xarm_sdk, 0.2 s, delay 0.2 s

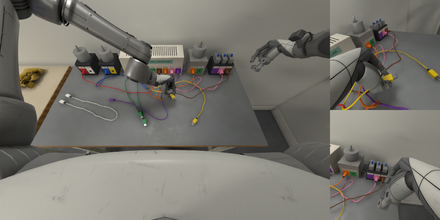R 531 -393 1048, 9 33 -94, 96 -26 0, 13, tips 16 30 122, 18 71 123, 7 47 80, -11 44 71. L 466 -37 904, -28 -32 -91, -75 66 0, 4, tips 16 -36 135, 18 -64 136, 7 -49 68, -11 -47 60. Base. Head 0 62. Camera 120 -2 1390, 47 0 -88, 0 -100 0
right.set_servo_cartesian([530.6, -392.6, 1047.7, 179.9, -20.2, 74.7])
right.set_gripper_position(107)
right.move_thumb(16.3, 30.2, 122.0)
right.move_index(17.7, 71.4, 123.4)
right.move_middle(7.0, 47.3, 79.7)
right.move_ring(-10.8, 43.6, 71.2)
left.set_servo_cartesian([466.5, -37.4, 904.0, 179.9, -25.1, -131.6])
left.set_gripper_position(32)
left.move_thumb(16.1, -36.1, 134.6)
left.move_index(18.4, -63.7, 136.3)
left.move_middle(7.0, -48.7, 67.6)
left.move_ring(-10.7, -46.5, 59.9)
base.move(0.0, 0.0, 0.0)
head.move(-0.1, 61.9)

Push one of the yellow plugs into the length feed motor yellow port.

right.set_servo_cartesian([529.9, -392.1, 1048.1, 179.9, -20.2, 74.7])
right.set_gripper_position(104)
right.move_thumb(16.0, 30.4, 122.0)
right.move_index(17.1, 71.4, 123.4)
right.move_middle(7.0, 47.4, 79.9)
right.move_ring(-10.8, 43.6, 70.6)
left.set_servo_cartesian([462.2, -30.0, 936.6, 179.7, -24.9, -107.8])
left.set_gripper_position(0)
left.move_thumb(21.2, -71.4, 118.6)
left.move_index(23.9, -27.7, 118.3)
left.move_ring(-10.8, -46.2, 59.9)
